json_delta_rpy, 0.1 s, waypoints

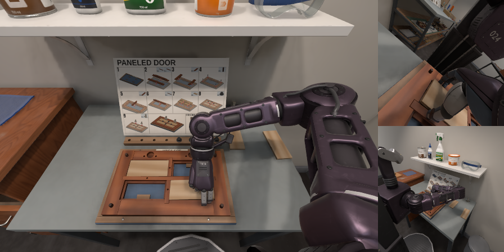R 288 -92 45, -1 -1 -100, -98 19 1, 58, tips 12 3 105, 20 74 105, 6 74 105, -8 36 47, -18 35 42. Base. Camera 129 -16 514, 66 -12 -74, -17 -98 0

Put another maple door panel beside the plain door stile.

{"arm": {"position": {"x": 0.1, "y": -0.2, "z": 0.5}, "rotation": {"roll": 0.1, "pitch": -0.1, "yaw": -0.1}, "grip": 0.78, "thumb": {"thumb_x": 0.0, "thumb_y": -1.4, "thumb_z": 0.0}, "index": {"index_x": 0.0, "index_y": 3.0, "index_z": 0.0}, "middle": {"middle_x": 0.0, "middle_y": 3.0, "middle_z": 0.0}, "ring": {"ring_x": -0.2, "ring_y": -0.7, "ring_z": 0.7}, "little": {"little_x": 0.3, "little_y": 0.0, "little_z": 0.0}}, "base": {"forward": 0.0, "left": -0.5, "turn_left": 0.0}}
